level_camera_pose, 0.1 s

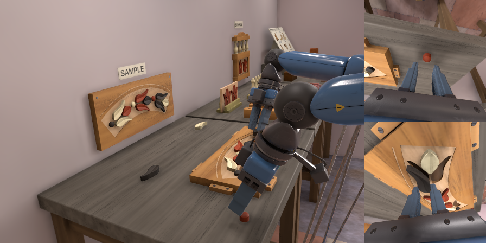R 219 309 882, -34 90 -28, 63 0 -78, 24. L 93 325 495, -37 90 22, -52 0 -86, 32. Base. Camera 366, -2 30 96, 100 7 0
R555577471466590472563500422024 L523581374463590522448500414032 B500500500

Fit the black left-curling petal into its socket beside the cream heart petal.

R554579471466590472563500422000 L523584374462590523449500414032
